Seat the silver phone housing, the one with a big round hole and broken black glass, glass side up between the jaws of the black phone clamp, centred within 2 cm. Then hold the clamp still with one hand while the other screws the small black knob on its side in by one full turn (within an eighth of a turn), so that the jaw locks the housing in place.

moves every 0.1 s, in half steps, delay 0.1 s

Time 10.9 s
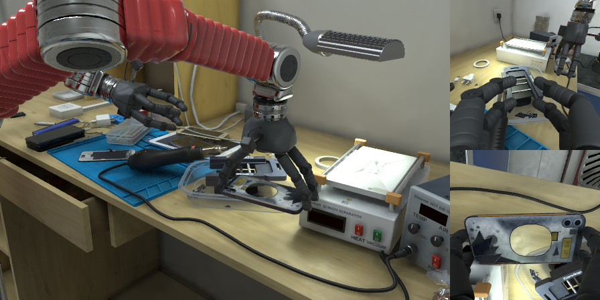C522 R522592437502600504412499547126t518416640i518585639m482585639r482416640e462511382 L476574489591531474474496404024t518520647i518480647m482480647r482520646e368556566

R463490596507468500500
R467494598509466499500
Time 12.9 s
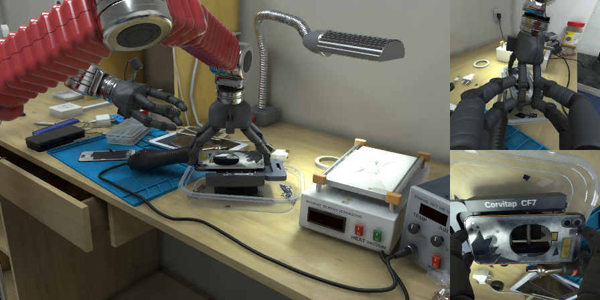C522 R507597484500599517400501498126t518415640i518585640m482585640r482415640e471509406 L476574489591531474474496404024t518520647i518480647m482480647r482520646e368556566

R500504496
R499504494
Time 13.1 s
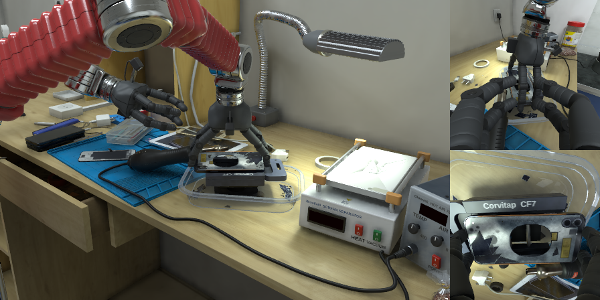C522 R506598484500599517400501498126t518415640i518585640m482585640r482415640e471509406 L476574489591531474474496404024t518520647i518480647m482480647r482520646e368556566

R499504494497500499500
R500502496494502499500
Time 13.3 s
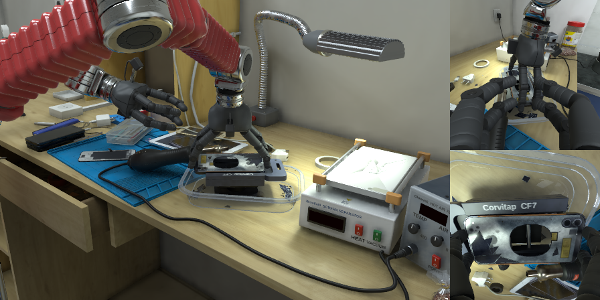C522 R506599483500599517400501498126t518415640i518585640m482585640r482415640e472509406 L476574489591531474474496404024t518520647i518480647m482480647r482520646e368556566

R500502496490502499500
R499502498487500498500
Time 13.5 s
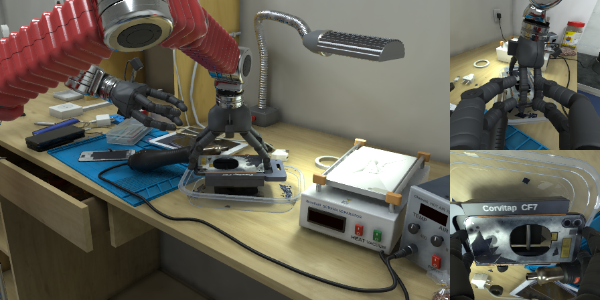C522 R506599483501599515400501498126t518415640i518585640m482585640r482416640e472509407 L476574489591531474474496404024t518520647i518480647m482480647r482520646e368556566

R498504501486500499500
R498504501486500499500
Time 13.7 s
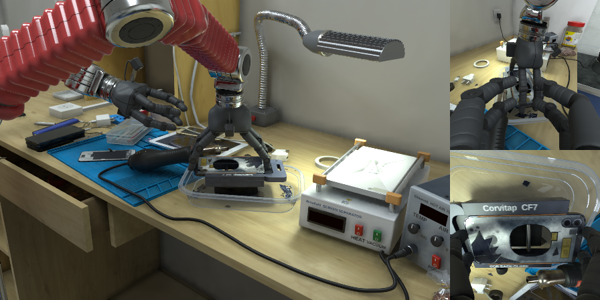C522 R507600483501599510400501498126t518415640i518585640m482585640r482415640e471507410 L476574489591531474474496404024t518520647i518480647m482480647r482520646e368556566

R498504501490500499500
R498506501494500499500
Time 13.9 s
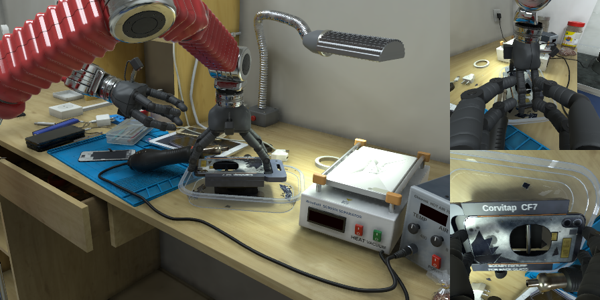C522 R506601483501600504400501498126t518415640i518585640m482585640r482415640e472506414 L476574489591531474474496404024t518520647i518480647m482480647r482520646e368556566

R498508501497500499500
R499496498500500500500
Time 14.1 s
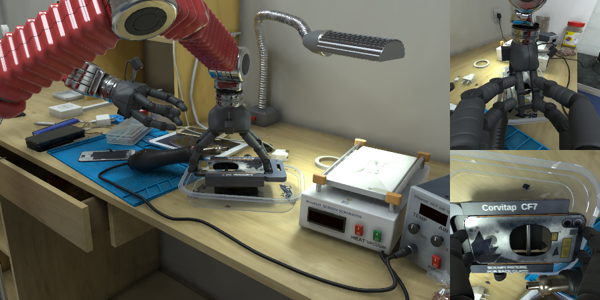C522 R506601483501600502400501498126t518415640i518585639m482585640r482415640e472506416 L476574489591531474474496404024t518520647i518480647m482480647r482520646e368556566

hold
hold
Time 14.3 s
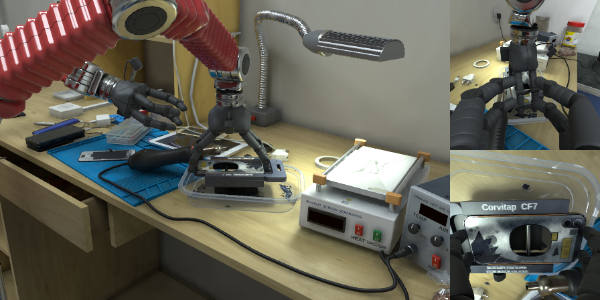C522 R506601483501600501400501498126t518415640i518585640m482585640r482415640e472506417 L476574489591531474474496404024t518520647i518480647m482480647r482520646e368556566

hold
hold
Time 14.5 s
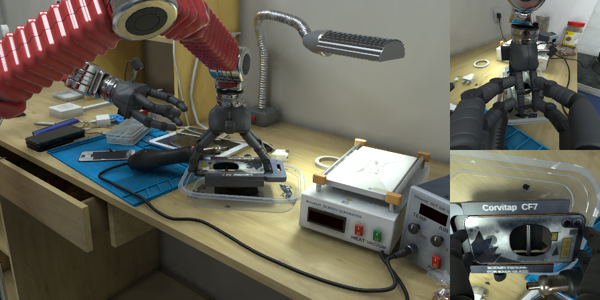C522 R506601483501600502400501499126t518415640i518585640m482585640r482415640e472506416 L476574489591531474474496404024t518520647i518480647m482480647r482520646e368556566

hold
R500498500499500498500t500508504i500487506m500487506r500514507
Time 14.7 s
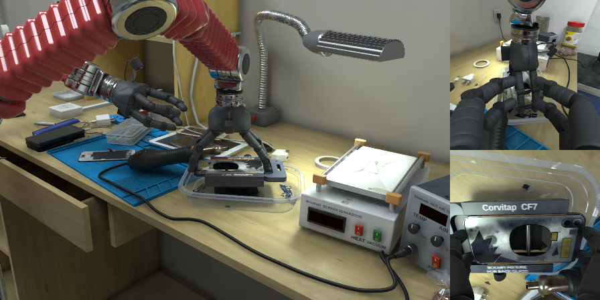C522 R506601483501600502400501499126t518415640i518585640m482585640r482415640e472506416 L476574489591531474474496404024t518520647i518480647m482480647r482520646e368556566

R498498501497498499500t500502501i500496502m500496502r500505502
R497498499498498497500t500499500i500501500m500501500r500500499
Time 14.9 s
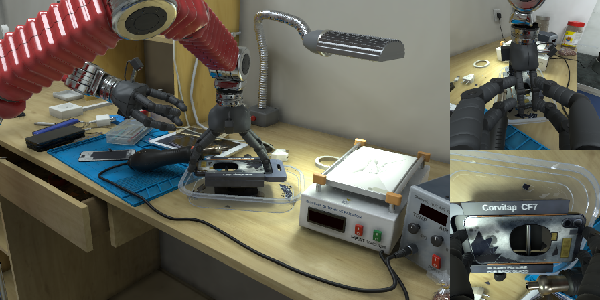C522 R506601483501600501400501499126t518415640i518585639m482585640r482415640e472506417 L476574489591531474474496404024t518520647i518480647m482480647r482520646e368556566

R499496498500500493500t500499499i500501499m500500499r500499499
R501494497502500487500m500500499
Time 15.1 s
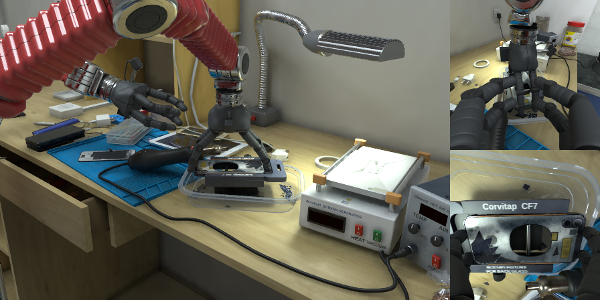C522 R506601483501600500400501498126t518415640i518585639m482585639r482415640e471505417 L476574489591531474474496404024t518520647i518480647m482480647r482520646e368556566

R502494499501500486500t500499499i500500499m500500499r500499499
R507496500501500490500t500497498i500502498m500503498r500498498
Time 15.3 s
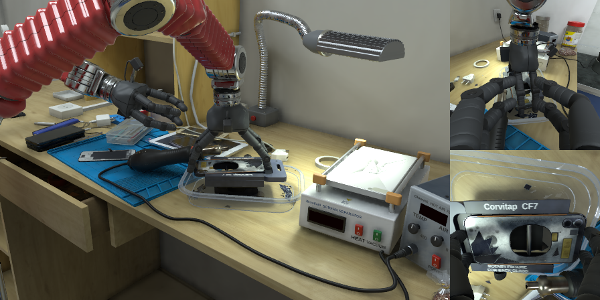C522 R507601483504600501400504498126t518414639i518587638m482586638r482414638e471504417 L476574489591531474474496404024t518520647i518480647m482480647r482520646e368556566

R514498501i500502498
R518498498t500498498i500502499m500502499r500498499
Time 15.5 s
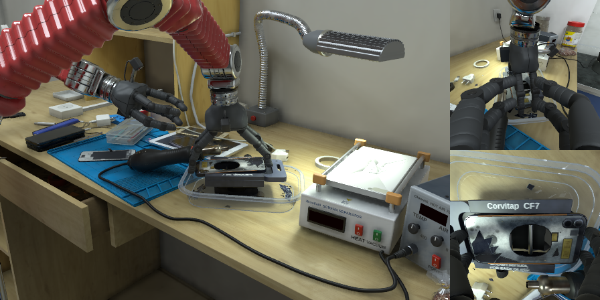C522 R507600483509600501400509498126t518413638i518587638m482587638r482413638e470503418 L476574489591531474474496404024t518520647i518480647m482480647r482520646e368556566

R516498499
R510496501
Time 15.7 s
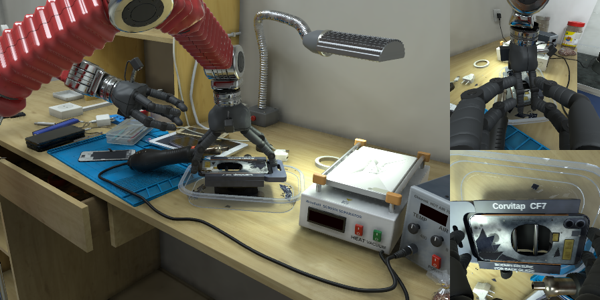C522 R509601483510599501401510498126t518411637i518589636m482589636r482412637e470503418 L476574489591531474474496404024t518520647i518480647m482480647r482520646e368556566

R504496500i500499501m500499501
R501494497
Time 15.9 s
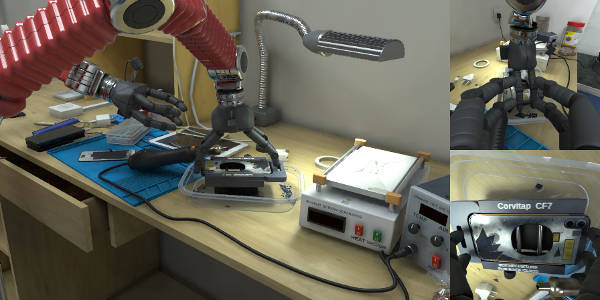C522 R511601483510600501401510498126t518411636i518590636m482589636r482411637e471504418 L476574489591531474474496404024t518520647i518480647m482480647r482520646e368556566

R496490498
R494480499501500502500
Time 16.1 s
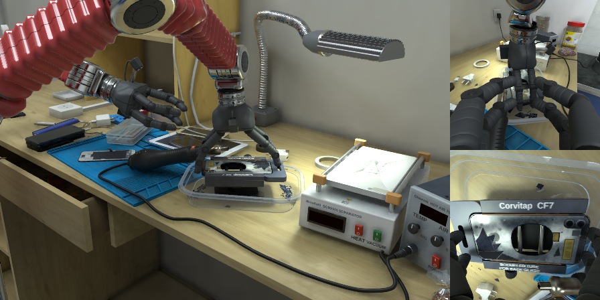C522 R511601483510600501401510498126t518411636i518589637m482589637r482411637e471504418 L476574489591531474474496404024t518520647i518480647m482480647r482520646e368556566

R496470500500500504500
R499464498500500507500t500499500i500501499m500501499r500499499
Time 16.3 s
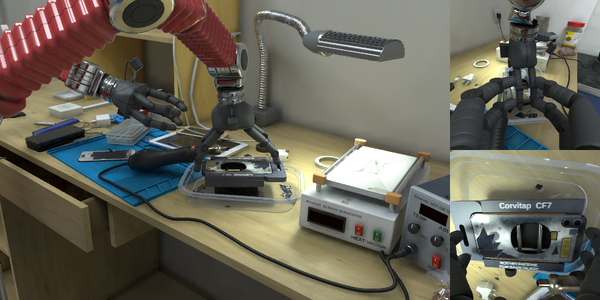C522 R511599483510600501400510498126t518411636i518589637m482588637r482411637e470503417 L476574489591531474474496404024t518520647i518480647m482480647r482520646e368556566

R502462499498500508500m500502499
R504464500498500508500
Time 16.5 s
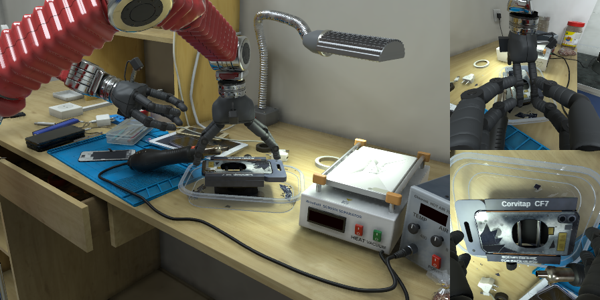C522 R510595483507600501400507498126t518410636i518589637m482588637r482411637e470503417 L476574489591531474474496404024t518520647i518480647m482480647r482520646e368556566

R504472500500500507500
R502484499501500506500i500501500
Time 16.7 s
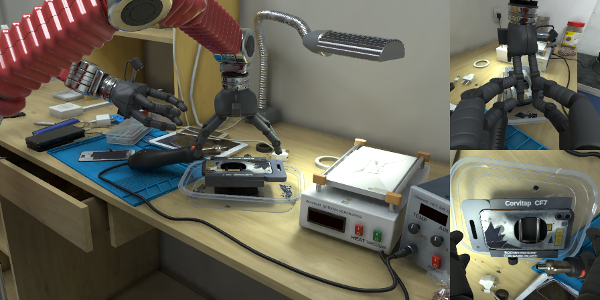C522 R511592483504600500400504498126t518410636i518589636m482590636r482410636e470503417 L476574489591531474474496404024t518520647i518480647m482480647r482520646e368556566

hold
R499498498
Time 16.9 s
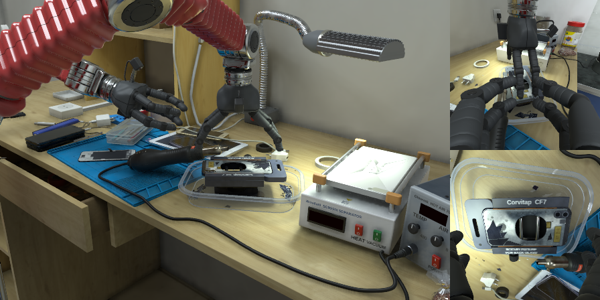C522 R511590483501600501400501498126t518410636i518590636m482590636r482410636e470503417 L476574489591531474474496404024t518520647i518480647m482480647r482520646e368556566

hold
Rt500502502i500497502m500497502
R501496497499506498500t500506504i500494504m500494504r500504503
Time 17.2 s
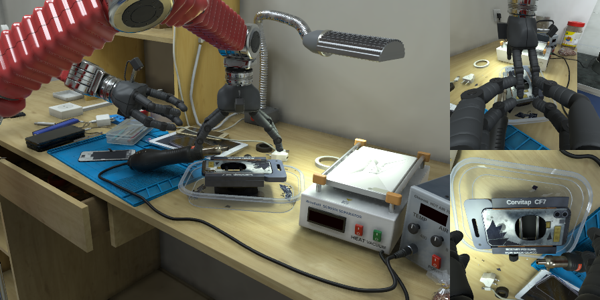C522 R511590483501600501400501498126t518410636i518590636m482590636r482410636e470503417 L476574489591531474474496404024t518520647i518480647m482480647r482520646e368556566

R502496499497512499500t500509506i500491506m500491506r500507505
R502494499497518499500t500511507i500489507m500489507r500510507
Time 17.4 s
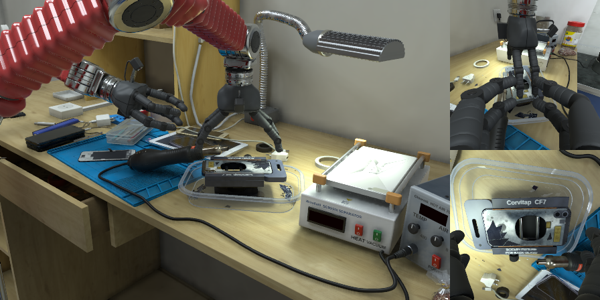C522 R511590483501600501400501498126t518411637i518589637m482589637r482410636e470503417 L476574489591531474474496404024t518520647i518480647m482480647r482520646e368556566

R503492498498524497500t500511507i500489507m500489507r500510507e501502502
R505490497498530497500i500495503m500496503r500510507e505508497
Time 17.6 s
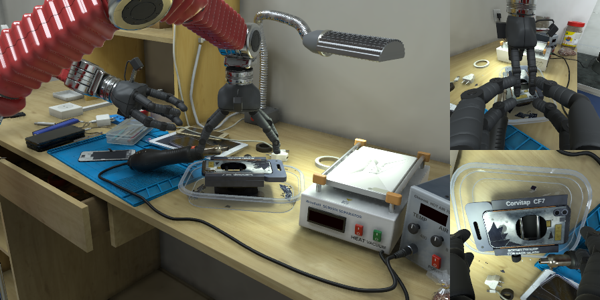C522 R512590483502600499400502506126t518418642i518582642m482582642r482416640e470502418 L476574489591531474474496404024t518520647i518480647m482480647r482520646e368556566

R507492496498534497500t500501501i500495503m500495503r500504503e502502503
R508492498498536497500t500501500r500504502e498494513
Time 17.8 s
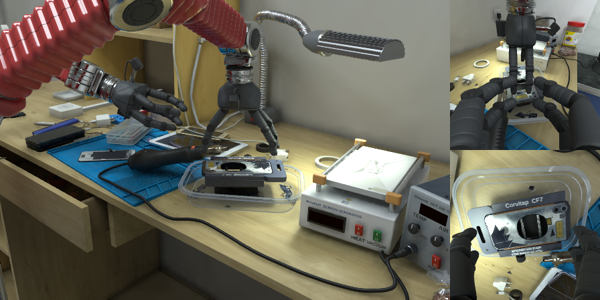C522 R513589483503600498402503517126t518425646i518577645m482577645r482422644e470503418 L476574489591531474474496404024t518520647i518480647m482480647r482520646e368556566

R506490499496536498500t500499499i500499500m500498501r500503501e499498510
R506490499496534498500t500504501i500490503m500489504r500512504e504506507
